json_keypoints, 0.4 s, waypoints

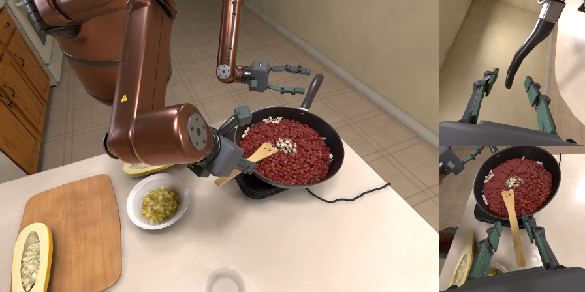R 664 -374 1117, 18 58 -79, 94 -34 -4, 51. L 735 76 1072, 98 19 0, 0 1 -100, 65. Camera 760 -699 1548, -27 60 -75, 92 40 -1
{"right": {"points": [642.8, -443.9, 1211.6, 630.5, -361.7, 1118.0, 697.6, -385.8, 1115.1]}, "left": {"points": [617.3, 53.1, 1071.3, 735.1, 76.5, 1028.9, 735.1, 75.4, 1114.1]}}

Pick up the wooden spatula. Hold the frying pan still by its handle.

{"right": {"points": [640.8, -444.8, 1167.1, 631.0, -363.5, 1073.4, 693.0, -385.8, 1070.7]}, "left": {"points": [672.2, 62.7, 1069.3, 790.1, 87.3, 1031.4, 789.7, 85.7, 1109.4]}}
